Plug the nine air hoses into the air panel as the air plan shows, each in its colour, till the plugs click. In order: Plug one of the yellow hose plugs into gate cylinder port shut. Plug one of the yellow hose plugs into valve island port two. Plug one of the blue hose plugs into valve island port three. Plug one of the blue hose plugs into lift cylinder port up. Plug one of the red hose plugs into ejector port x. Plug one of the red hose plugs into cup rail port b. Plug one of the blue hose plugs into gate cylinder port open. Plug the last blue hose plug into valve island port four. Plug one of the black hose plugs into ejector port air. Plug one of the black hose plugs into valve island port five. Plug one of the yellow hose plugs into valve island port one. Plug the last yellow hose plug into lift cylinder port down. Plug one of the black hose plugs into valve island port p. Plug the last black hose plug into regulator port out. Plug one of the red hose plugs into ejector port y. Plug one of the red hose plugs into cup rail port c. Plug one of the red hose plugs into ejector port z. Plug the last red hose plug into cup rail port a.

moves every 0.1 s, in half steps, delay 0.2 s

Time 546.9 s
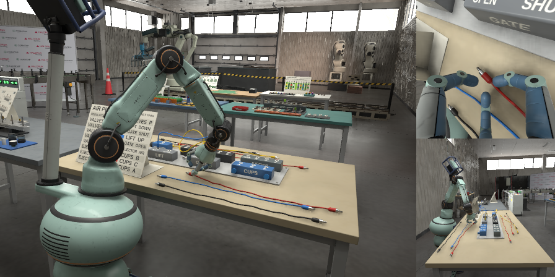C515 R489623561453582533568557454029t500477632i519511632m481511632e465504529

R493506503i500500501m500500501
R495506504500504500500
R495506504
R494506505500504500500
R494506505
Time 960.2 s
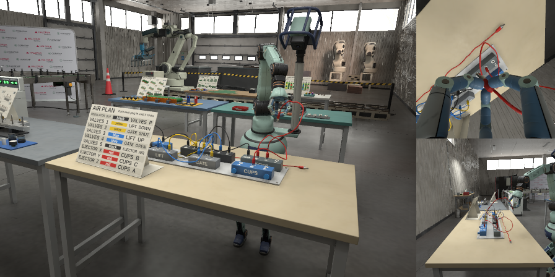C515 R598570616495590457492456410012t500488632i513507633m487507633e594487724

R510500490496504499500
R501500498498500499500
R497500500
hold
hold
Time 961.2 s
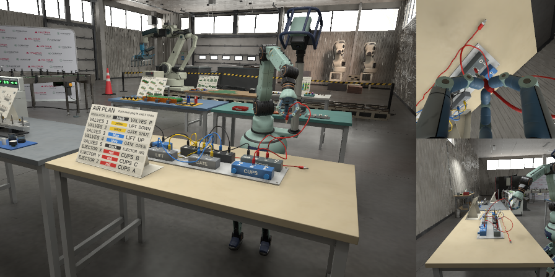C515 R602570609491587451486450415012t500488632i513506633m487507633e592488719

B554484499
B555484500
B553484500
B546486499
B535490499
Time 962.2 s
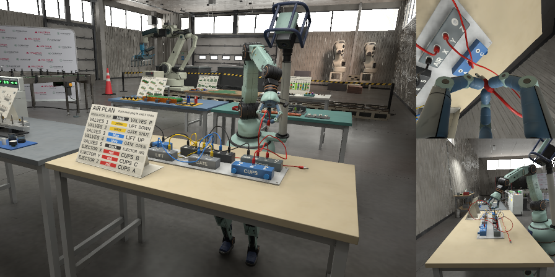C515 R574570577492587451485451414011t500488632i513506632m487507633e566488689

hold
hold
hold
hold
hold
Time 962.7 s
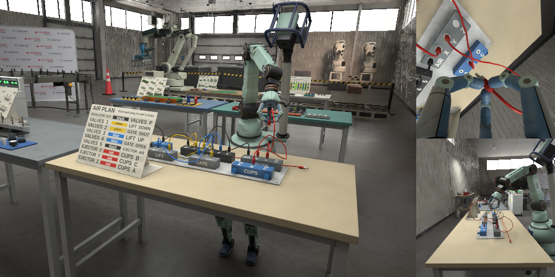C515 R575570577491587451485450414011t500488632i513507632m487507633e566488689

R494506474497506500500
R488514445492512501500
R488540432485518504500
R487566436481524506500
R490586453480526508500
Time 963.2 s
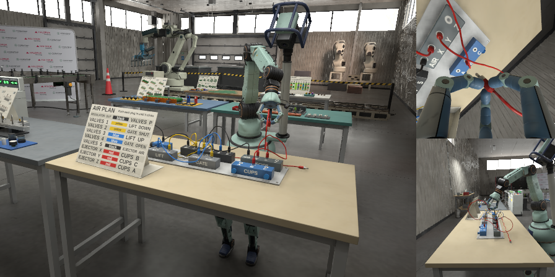C515 R573572569487585448480447418012t500488632i513507632m487507633e568491681

R495600469481524506500
R502598484486516505500
R502584494493508503500
R500564500
R499544502
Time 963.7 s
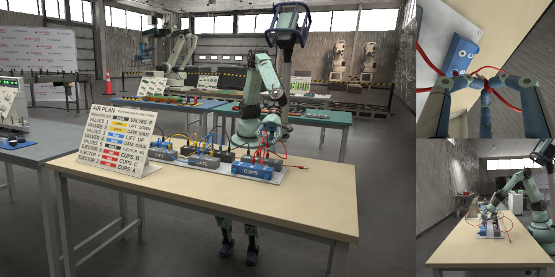C515 R571596559473576441469435431012t500488632i513507632m487507633e572500665

R499524502t500504498i492496495m508495495
hold
R500500500
Rt500503498i491496495m509496495
hold
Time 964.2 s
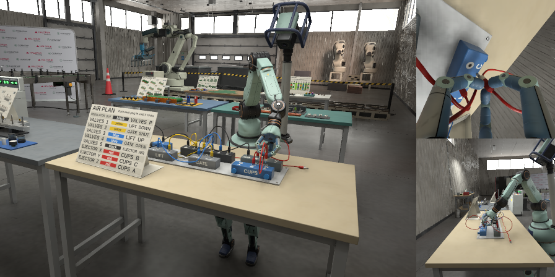C515 R570604560472576441468435431010t500489631i513506633m487506633e572502662

hold
hold
hold
hold
hold
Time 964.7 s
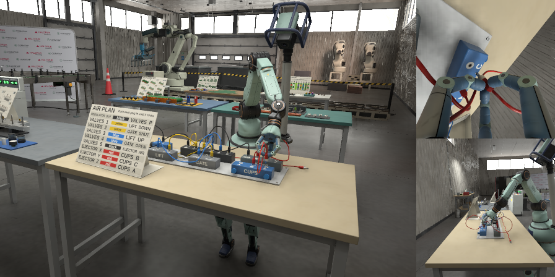C515 R571604559472576441468435431009t500490630i513505633m487506633e572502662

hold
hold
hold
Rt500502500m509497494
hold
R500502500
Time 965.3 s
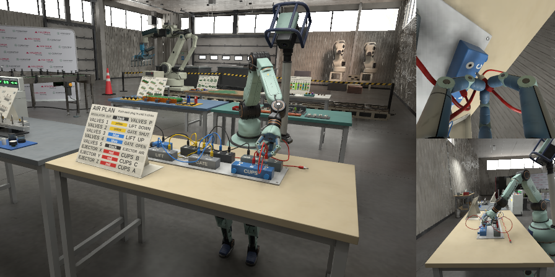C515 R571604559472576441468435431009t500491630i513505633m487505633e572502662

R502504501i490497494
R502508501
R502510501
R502510501498500499500
R502510501
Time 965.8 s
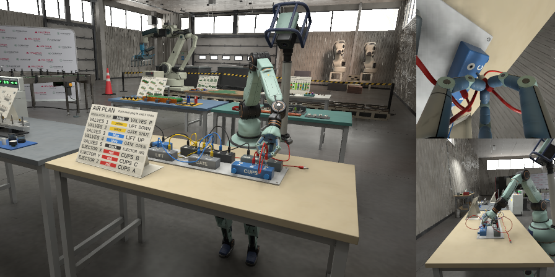C515 R571606560472576441468435431009t500491630i513506634m487506633e572502661

R502510501
R502508501
R502508501
R500508503
R502508501
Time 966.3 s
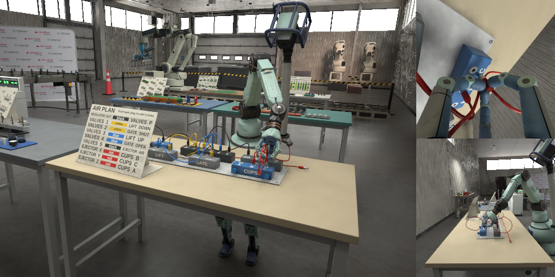C515 R571608560473576440468434432009t500491630i513506634m487506633e573503660

R502506501
R500506500
R500504500
R500504500
R500506500
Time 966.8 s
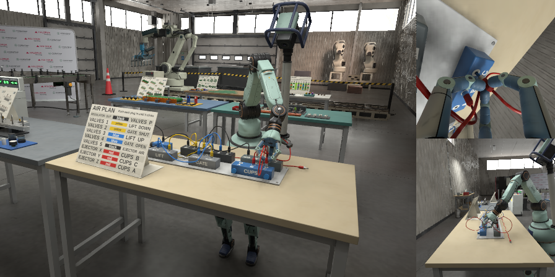C515 R571610560473576440468434432009t500491630i513506634m487506634e573504659

R500506500
R500500500
hold
hold
hold
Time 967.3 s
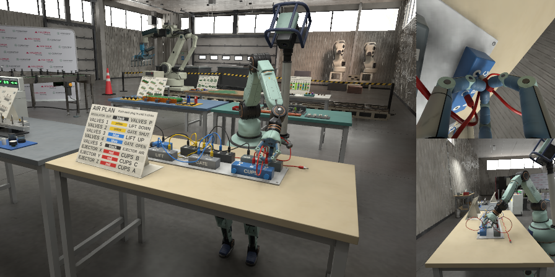C515 R571610560473576440468434432009t500491629i513506634m487506634e573504659

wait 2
R502500501
R502500504
R504502505
R503506502m510496494
R502508501
R500508500
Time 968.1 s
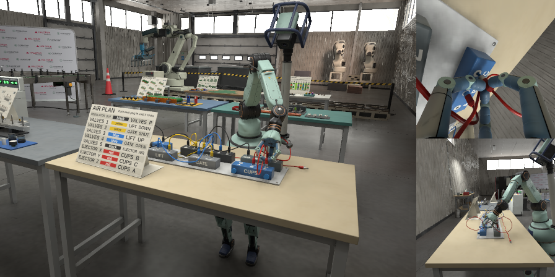C515 R572610561473575440468434432009t500491630i513506634m487506633e573504660

R500510500500500500500
R500512500t500501500
R500512500
R500512500500500500500
R500512500i490495493
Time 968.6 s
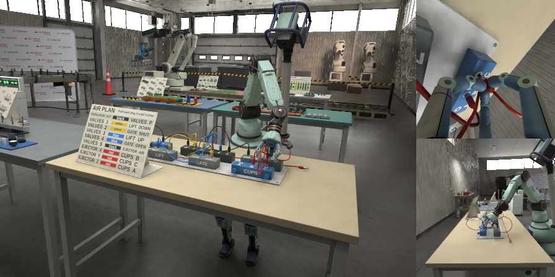C515 R572612561473575440468434432008t500493629i513507634m487506634e573504659

R500512500
hold
hold
hold
hold
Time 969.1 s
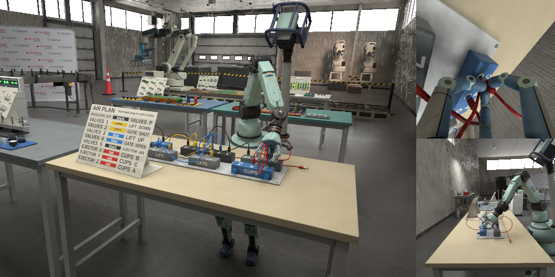C515 R572613561472575440468434432008t500493629i513506634m487506634e573505658

R500500500500500500500
hold
hold
hold
R500500500
hold
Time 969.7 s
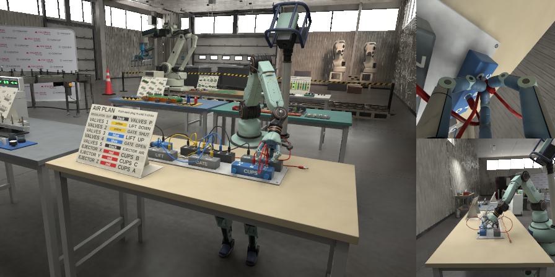C515 R572613561472575440468434432008t500492629i513506634m487506634e573505659

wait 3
R500502500t500500501i491497494m509497494
R500504500t500495502i497500496m503500496
Rt500489503i503503498m497503498
R500504500t500488503i505504499m495504499
Ri505504500m495504500
Rm496503501
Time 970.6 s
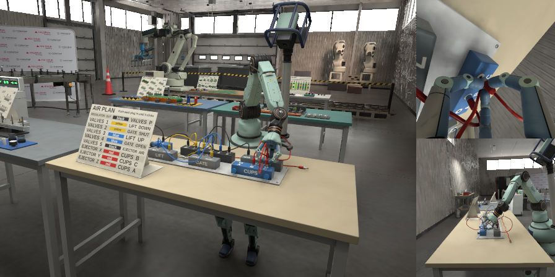C515 R572613561472575440469434432018t500483632i515508632m485508632e573505658

Rm497502500
hold
hold
hold
R497498500508500496500i499500500
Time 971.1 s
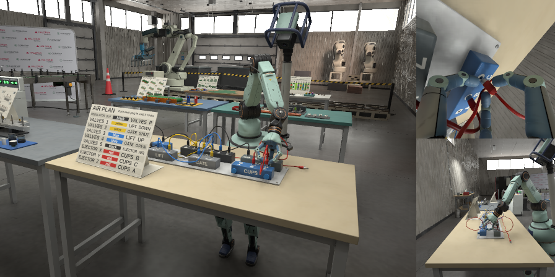C515 R572613561472575440468434432027t500479632i518510632m481512632e573505658

R496498499521500491500m501499500
R497496498531500485500
R498496496537500483500
R498496496540500482500m501499500
R501496496542500479500
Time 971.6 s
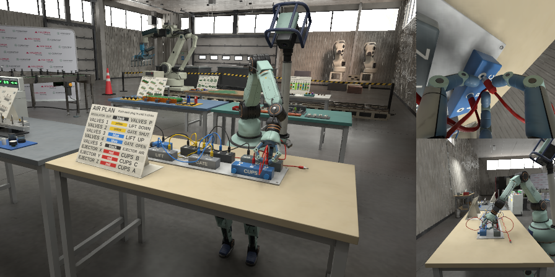C515 R571613561479588457463452420026t500480632i518510632m481511632e571506657

R501496496544500477500
R501496496544500477500
R501496496544500480500
R500498497529498487500
R498500499512498494500
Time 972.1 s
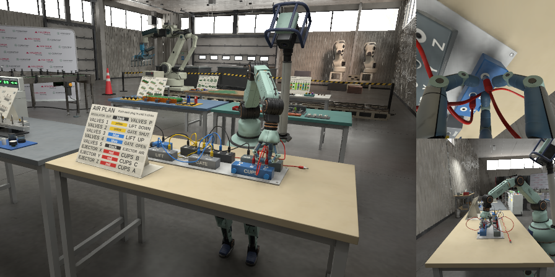C515 R572611561498600495458495410025t500480632i517510632m482510632e568518645

R499500502
hold
Rt500503500i497498500m503498500
Rt500505500i496497500m504498500
Rm504498500
